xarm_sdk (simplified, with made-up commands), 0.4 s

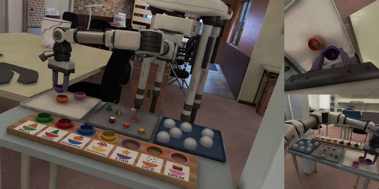R 666 -300 53, 0 0 -100, 0 -100 0, 48. Base. Camera 1405 417 411, -87 -38 -32, -45 88 17
arm.set_servo_cartesian([666.5, -299.8, 53.2, -180.0, 0.1, -0.1])
arm.set_gripper_position(374)
base.move(0.0, 0.0, 0.0)

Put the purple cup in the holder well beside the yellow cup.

arm.set_servo_cartesian([691.8, -217.8, 76.5, -180.0, 0.1, -0.1])
arm.set_gripper_position(357)
base.move(-0.2, 0.1, 0.0)
